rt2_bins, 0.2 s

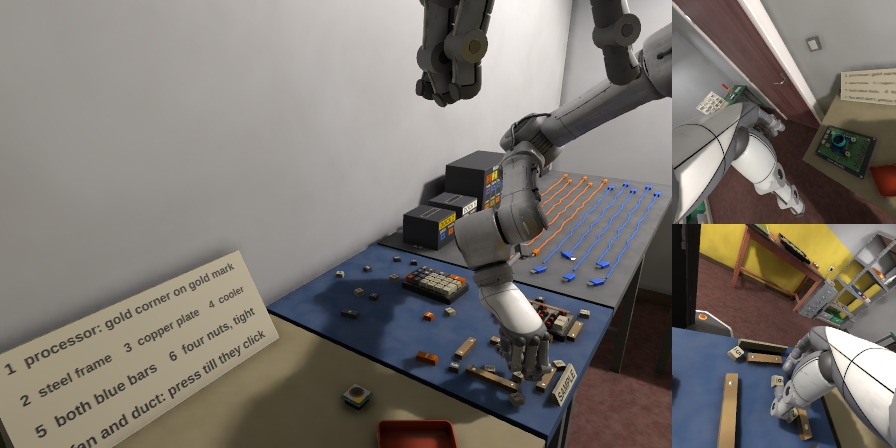R 402 -235 18, 0 0 -100, 0 100 0, 13, tips 16 30 123, 18 71 124, 7 47 80, -11 43 71. L 673 47 521, 0 0 -100, -100 0 0, 104, tips 9 10 133, 25 -112 135, 6 -113 135, -11 -113 131. Base. Camera 874 288 542, -28 -89 -36, -95 32 -4

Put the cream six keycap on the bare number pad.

0 128 128 121 128 128 128 224 128 128 128 128 128 128 128 128 128 128 128 128 128 128 128 128 128 128 0 128 128 128 128 128 128 128 128 128 128 128 128 128 128 128
